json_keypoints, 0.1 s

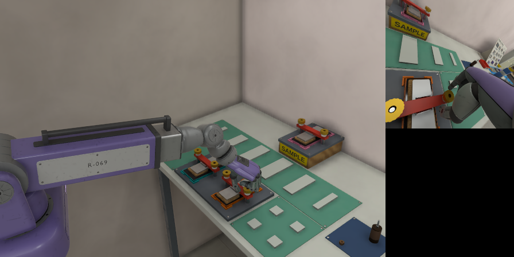R 668 24 61, 0 0 -100, 88 -48 0, 21, tips 15 20 122, 15 75 123, 6 36 86, -8 31 77, -18 32 69. Base. Camera 274 -715 766, 26 83 -50, 94 -34 -7
{"arm": {"points": [668.1, 23.3, 181.3, 650.3, 33.5, 61.4, 685.9, 13.9, 61.3], "thumb": [14.9, 20.0, 122.2], "index": [15.5, 75.2, 122.8], "middle": [5.9, 36.0, 86.3], "ring": [-8.3, 31.3, 76.8], "little": [-18.4, 32.2, 68.7]}, "base": [0.0, 0.0, 0.000]}

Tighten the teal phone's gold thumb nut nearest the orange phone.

{"arm": {"points": [668.2, 23.3, 181.3, 650.5, 33.4, 61.4, 685.7, 14.0, 61.3], "thumb": [15.1, 20.1, 122.3], "index": [15.3, 74.3, 122.8], "middle": [5.7, 35.9, 87.0], "ring": [-8.3, 31.5, 77.4], "little": [-18.2, 32.0, 70.4]}, "base": [0.0, -0.1, 0.000]}
